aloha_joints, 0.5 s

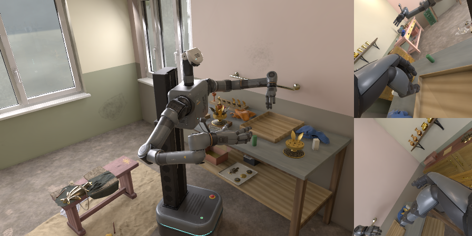R joints -22 51 36 111 -50 56 -154, 440 -343 365, 20 98 -6, 98 -20 -2, 96, tips 17 -10 123, 28 100 125, 6 105 125, -18 104 121. L joints 15 73 -3 79 -61 92 90, 492 373 203, 13 -17 -98, -5 98 -18, 24, tips 17 -26 123, 25 -67 124, 6 -67 124, -13 -40 67. Torso joints 574. Base. Camera 691 -1453 933, -42 81 -41, 90 43 -7
[0.260, 1.267, -0.056, 1.384, -1.059, 1.598, 1.573, 0.25, 0.017, -0.026, 0.123, 0.025, -0.067, 0.124, 0.006, -0.067, 0.124, -0.013, -0.040, 0.067, -0.382, 0.883, 0.626, 1.944, -0.875, 0.969, -2.692, 1.00, 0.017, -0.010, 0.123, 0.028, 0.100, 0.125, 0.006, 0.105, 0.125, -0.018, 0.104, 0.121, 0.574, 0.000, 0.000, 0.000]

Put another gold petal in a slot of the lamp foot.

[-0.225, 1.431, 0.386, 1.451, -1.135, 1.784, 1.250, 0.25, 0.017, -0.026, 0.123, 0.025, -0.067, 0.124, 0.006, -0.067, 0.124, -0.013, -0.040, 0.067, -0.382, 0.884, 0.626, 1.945, -0.876, 0.968, -2.691, 1.00, 0.017, -0.011, 0.122, 0.029, 0.104, 0.124, 0.006, 0.105, 0.125, -0.018, 0.105, 0.121, 0.574, 0.000, 0.000, 0.000]
